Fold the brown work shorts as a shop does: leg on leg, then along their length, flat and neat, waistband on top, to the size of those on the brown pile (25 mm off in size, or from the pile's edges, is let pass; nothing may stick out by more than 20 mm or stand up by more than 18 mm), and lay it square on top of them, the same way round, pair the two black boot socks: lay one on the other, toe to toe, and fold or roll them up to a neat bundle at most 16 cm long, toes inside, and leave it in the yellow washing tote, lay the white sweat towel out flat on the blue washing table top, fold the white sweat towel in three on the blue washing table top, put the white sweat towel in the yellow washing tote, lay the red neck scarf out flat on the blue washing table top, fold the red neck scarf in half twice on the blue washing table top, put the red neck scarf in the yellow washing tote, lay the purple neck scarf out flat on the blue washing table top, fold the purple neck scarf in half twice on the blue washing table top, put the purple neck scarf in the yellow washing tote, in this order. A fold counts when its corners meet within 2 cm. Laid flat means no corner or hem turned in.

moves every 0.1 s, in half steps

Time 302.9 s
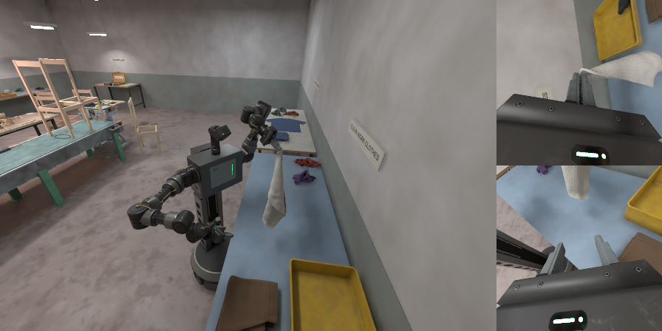C531 R484715444559558556569500427057e377676432 L549620502560550438466586537003e527593601

B503500582
L498500502498500500500 B503500580
B504500577
B504500575
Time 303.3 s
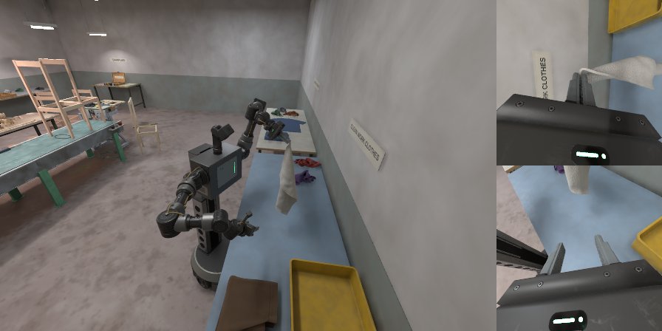C531 R516715457544558569584500446057e415676420 L565620529573550453458587527003e521593620

B503500570
B503500567
B503500561
L498498500 B503500554
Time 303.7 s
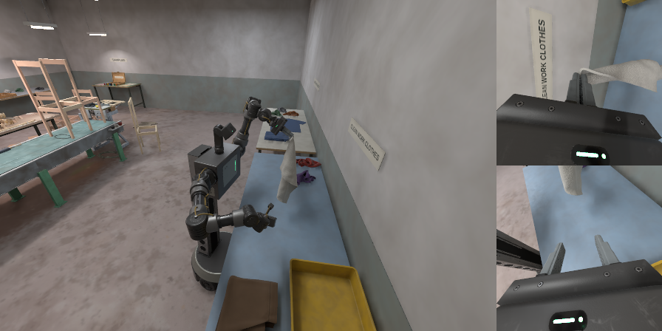C531 R539715473530558576593500463057e448676417 L574620554580550468454587518003e512593635

B503500548
R498500498 B502500543
B502500537
B501500530
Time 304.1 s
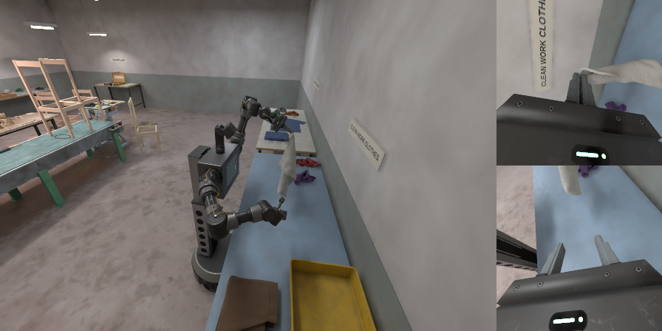C531 R552715485521558579597500474057e470676419 L576620569584550478452587512003e505593643

L498498498 B501500522
R498500498 B501500514
R497500496 B501500507
hold
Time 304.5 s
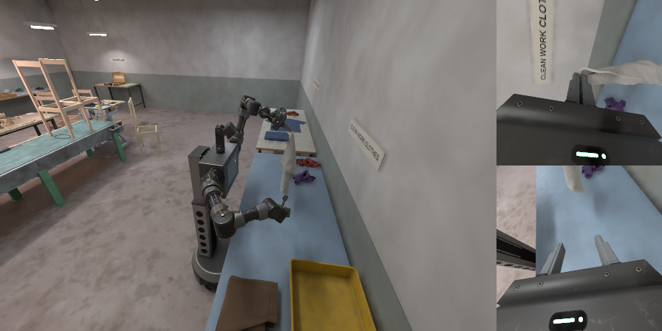C531 R555715489518558580598500478057e478676420 L577620574585550481451587511003e502593645

hold
L498500500
hold
hold
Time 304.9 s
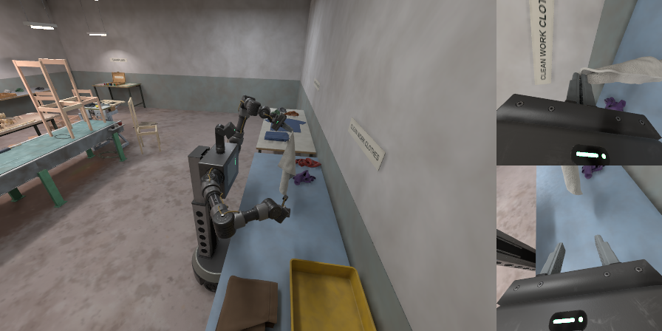C531 R555715489518558580598500478057e478676420 L577620574585550481451587511003e502593645

hold
hold
hold
hold
